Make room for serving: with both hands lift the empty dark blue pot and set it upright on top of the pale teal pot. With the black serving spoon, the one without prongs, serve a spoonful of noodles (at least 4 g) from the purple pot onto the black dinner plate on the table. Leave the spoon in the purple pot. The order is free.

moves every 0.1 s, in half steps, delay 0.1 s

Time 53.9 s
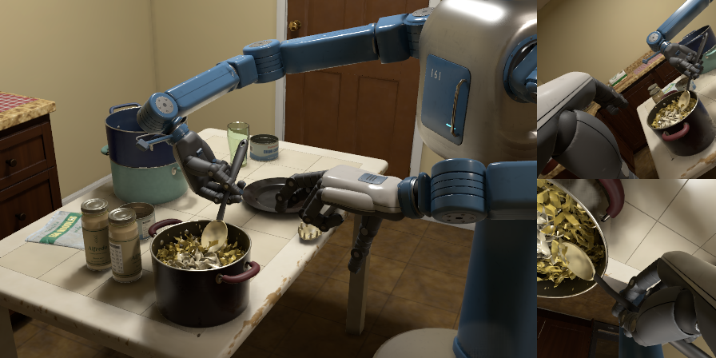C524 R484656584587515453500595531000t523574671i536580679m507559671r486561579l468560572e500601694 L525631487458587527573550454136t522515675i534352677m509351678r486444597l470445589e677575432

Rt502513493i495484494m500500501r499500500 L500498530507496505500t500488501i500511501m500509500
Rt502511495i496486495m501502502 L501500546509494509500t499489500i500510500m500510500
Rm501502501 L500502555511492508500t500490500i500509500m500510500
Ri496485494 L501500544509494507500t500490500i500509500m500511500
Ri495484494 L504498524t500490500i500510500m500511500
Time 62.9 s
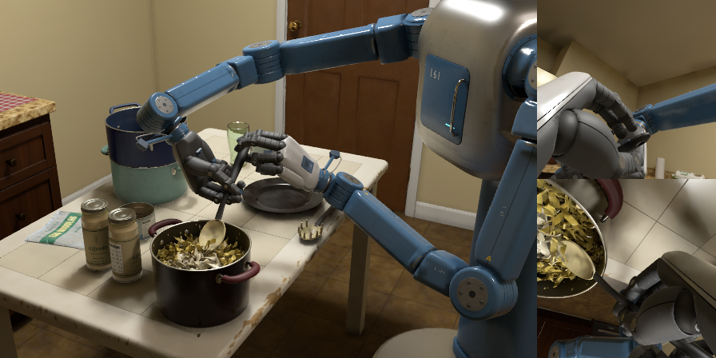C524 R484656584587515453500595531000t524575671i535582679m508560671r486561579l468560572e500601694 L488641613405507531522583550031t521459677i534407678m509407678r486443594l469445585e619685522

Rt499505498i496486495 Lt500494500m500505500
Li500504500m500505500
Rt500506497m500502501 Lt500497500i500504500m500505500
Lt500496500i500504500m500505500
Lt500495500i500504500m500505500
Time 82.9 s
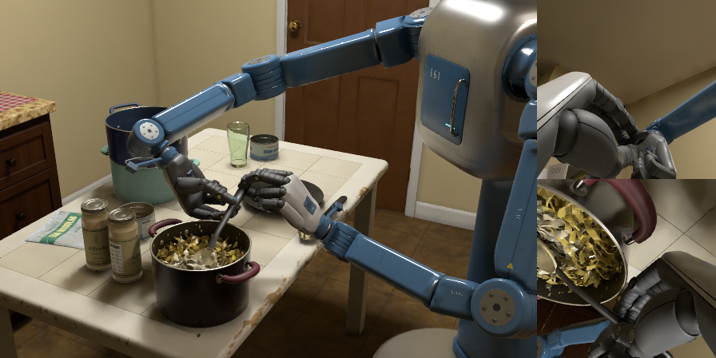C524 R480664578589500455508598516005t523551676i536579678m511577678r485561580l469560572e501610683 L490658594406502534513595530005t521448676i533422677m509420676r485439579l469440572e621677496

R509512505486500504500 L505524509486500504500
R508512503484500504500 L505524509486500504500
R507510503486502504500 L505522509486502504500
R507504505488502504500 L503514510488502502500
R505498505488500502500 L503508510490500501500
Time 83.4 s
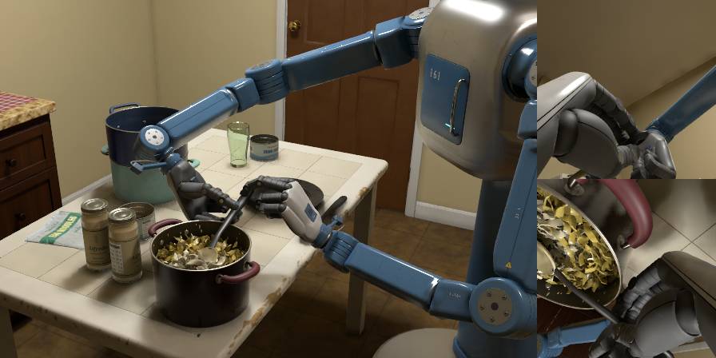C524 R481668580589498454505600505005t523551676i536578678m511577678r485561580l469560572e503614688 L491665596406503535510598518005t520448676i533422677m509420677r485439579l469440572e620676495

R505492505490500501500 L503498510492500501500t503478493
R503486508492502501500 L501492510494502501500
R503484508492502501500 L501490510494502501500
R503486508492502503500 L501492510494502501500
R503490510490502503500 L504498512492502503500
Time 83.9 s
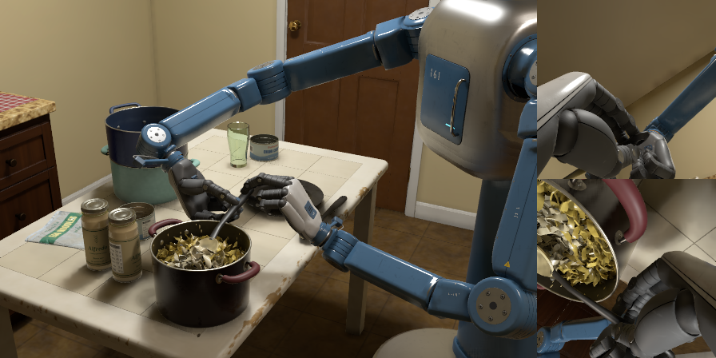C524 R481667582589495454504600497005t523551676i536578678m511577678r485561580l469560572e504616692 L492664599406505535509599511005t520448676i533422677m509420677r485439579l469440572e619675494

R506494511488502504500e504502516 L504504514488502504500
R506500513487502506500 L506512513487502506500
R506502513485504508500 L506516513485504508500
R506506511485504508500 L506518511485504508500
R506504511485504506500 L503514510487504506500
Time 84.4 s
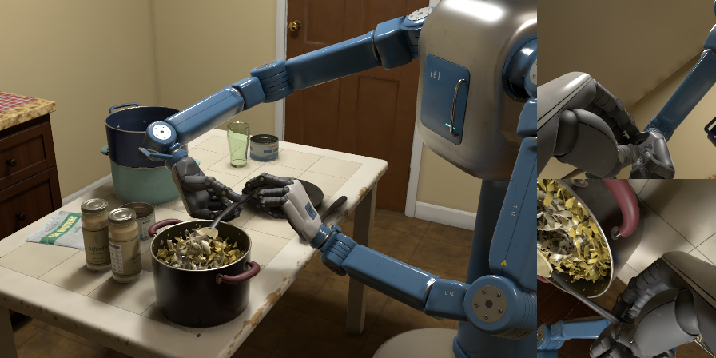C524 R482667586588494453498599485005t522551676i536578678m511577678r485561580l469560572e507617699 L492667602407504536503600498005t520448676i533422677m509420677r485439579l469440572e617674493

R505502507489504506500 L503512506490504503500
R505500503492502503500 L503506504494502503500
hold
L502500500t505479492m499511495
hold
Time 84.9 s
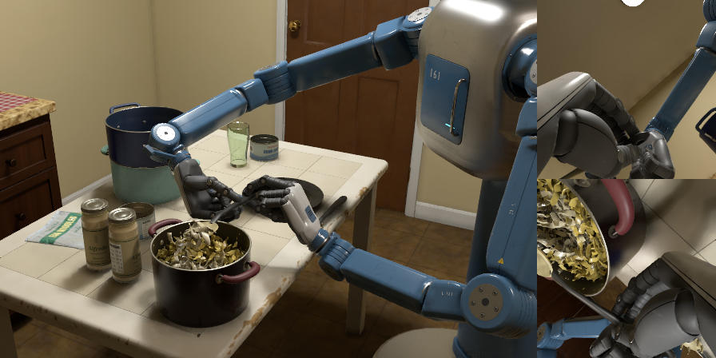C524 R482668588588493452495597478005t522551676i536578678m511577678r485561580l469560572e509619704 L493670604407503537500600492005t520448676i533423677m509420677r485439579l469440572e615672492

hold
hold
Rt500539483i494481492
hold
hold
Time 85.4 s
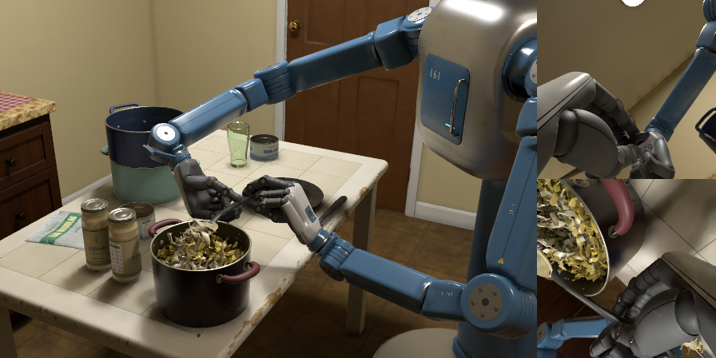C524 R482668588588493452495597478005t522551676i535578678m511577678r485561580l469560572e509619704 L493670604407503537500600492005t520448676i533423677m509420677r485439579l469440572e615672492

hold
hold
hold
hold
hold
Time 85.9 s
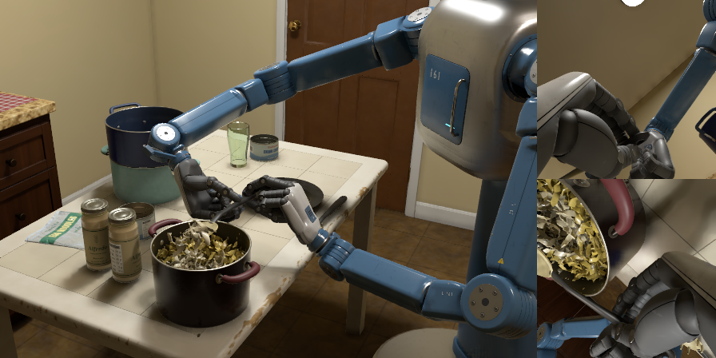C524 R482668588588493452495597478005t522551676i535578678m511577678r485561580l469560572e509619704 L493670604407503537500600492005t520448676i533423677m509420677r485439579l469440572e615672492

hold
hold
hold
hold
hold
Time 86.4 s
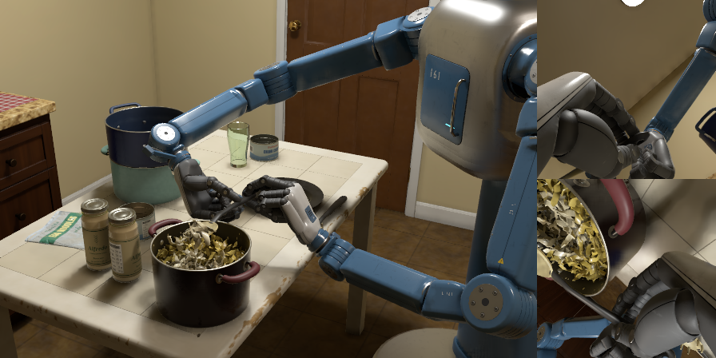C524 R482668588588493452495597478005t522551676i535578678m511577678r485561580l469560572e509619704 L493670604407503537500600492005t520448676i533423677m509420677r485439579l469440572e615672492

hold
hold
hold
hold
hold
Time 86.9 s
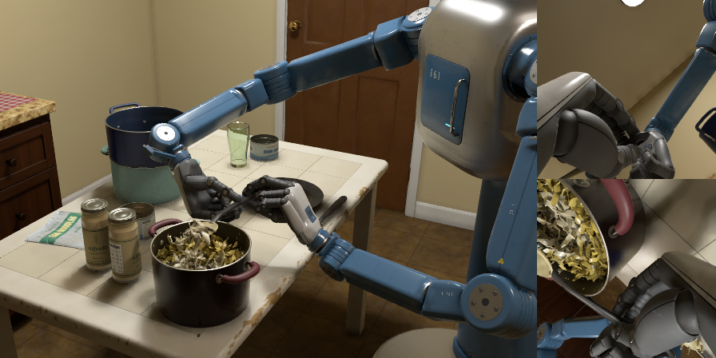C524 R482668588588493452495597478005t522551676i535578678m511577678r485561580l469560572e509619704 L493670604407503537500600492005t520448676i533423677m509420677r485439579l469440572e615672492

hold
Rt501539483m496481490
hold
L502498500500500500500
hold
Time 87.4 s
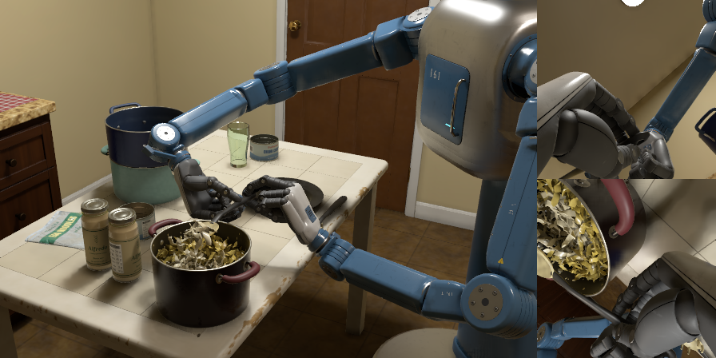C524 R482668588588493452495597478005t521551676i535578678m505577678r485561580l469560572e509619704 L493670604407504537501600492005t521448676i533423677m509420677r485439579l469440572e615672492

hold
hold
hold
hold
Rt503538483i495480491
